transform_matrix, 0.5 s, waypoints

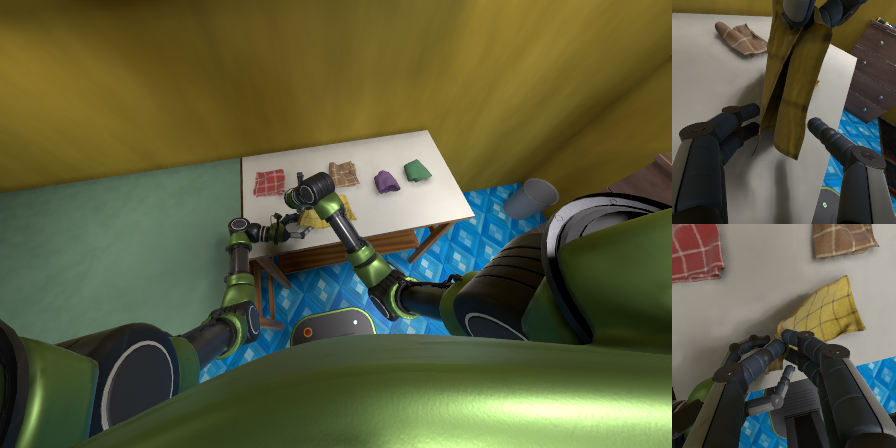R 546 15 148, 36 -11 -93, -14 -99 7, 0, tips 0 -8 146, 12 6 148, -12 5 148. L 520 37 55, 38 -83 -39, -85 -49 21, 52, tips 0 35 146, 12 -34 147, -12 -34 147. Base. Head -11 63. Camera 96 -11 853, 44 -9 -89, -19 -98 0
right matrix: 0.922 -0.139 0.361 0.546 -0.105 -0.988 -0.112 0.015 0.372 0.065 -0.926 0.148; gripper: 0.000; thumb: 0.000 -0.008 0.146; index: 0.012 0.006 0.148; middle: -0.012 0.005 0.148
left matrix: 0.368 -0.847 0.384 0.520 -0.254 -0.489 -0.835 0.037 0.894 0.210 -0.395 0.055; gripper: 0.052; thumb: 0.000 0.035 0.146; index: 0.012 -0.034 0.147; middle: -0.012 -0.034 0.147
base: 0.000 0.000 0.000
head: -0.192 1.098

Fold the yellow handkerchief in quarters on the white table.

right thumb: 0.000 0.006 0.140; index: 0.012 -0.005 0.143; middle: -0.012 -0.008 0.142
left matrix: 0.368 -0.847 0.383 0.520 -0.254 -0.488 -0.835 0.043 0.894 0.210 -0.395 0.054; gripper: 0.034; thumb: 0.000 0.025 0.146; index: 0.012 -0.025 0.147; middle: -0.012 -0.025 0.147
head: -0.193 1.098
